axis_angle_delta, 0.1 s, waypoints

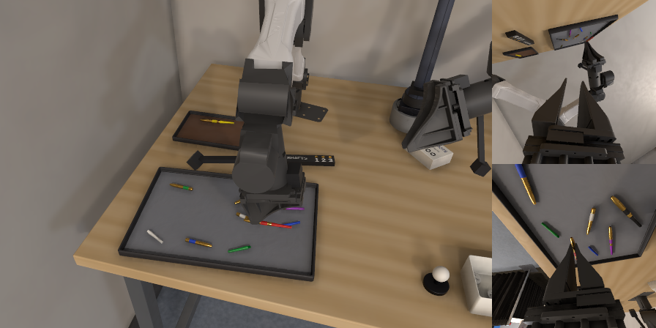R 498 -197 850, -3 18 -98, -98 -22 -1, 5. L 296 17 940, 50 -81 -30, 83 36 43, 26. Camera 958 11 1398, -69 -33 -64, -43 90 0

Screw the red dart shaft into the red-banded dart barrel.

right position: 1.0 -1.1 -2.2; gripper: 0.1
left position: 0.0 0.0 0.0; rotation: -0.53 0.69 0.50 14.9; gripper: 2.6
